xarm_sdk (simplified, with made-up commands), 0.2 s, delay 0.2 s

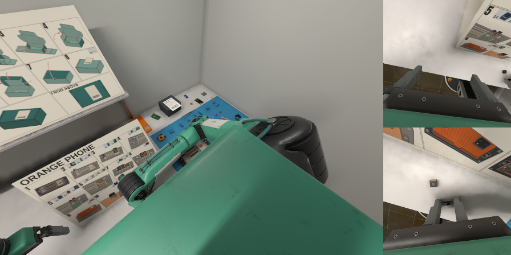R 315 35 13, 0 0 -100, 48 -88 0, 28. L 365 334 154, 0 0 -100, 2 -100 0, 110. Base. Head -42 53. Camera 109 -47 688, 44 -40 -80, -67 -75 0
right.set_servo_cartesian([314.8, 35.4, 13.1, 179.9, 0.1, 28.5])
right.set_gripper_position(214)
left.set_servo_cartesian([364.7, 333.9, 153.6, 179.9, 0.0, 1.0])
left.set_gripper_position(850)
base.move(0.0, 0.0, 0.0)
head.move(-41.8, 53.3)

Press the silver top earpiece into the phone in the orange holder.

right.set_servo_cartesian([315.1, 35.5, 14.1, 180.1, -0.3, 28.5])
right.set_gripper_position(0)
left.set_servo_cartesian([364.7, 333.9, 153.6, 180.0, 0.0, 1.0])
